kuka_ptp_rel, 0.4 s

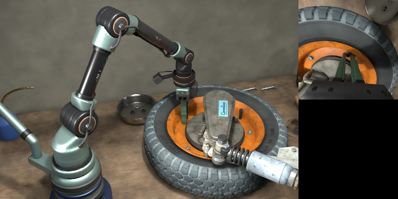R joints 14 26 107 46 52, 401 -98 91, 1 0 -100, 91 42 1, 12. Camera -546 -686 971, 64 49 -58, 58 -82 -6

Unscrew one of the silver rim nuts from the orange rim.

PTP_REL {A1 -0.03, A2 0.03, A3 0.07, A4 -0.22, A5 0.47}
GRIP(8.1)
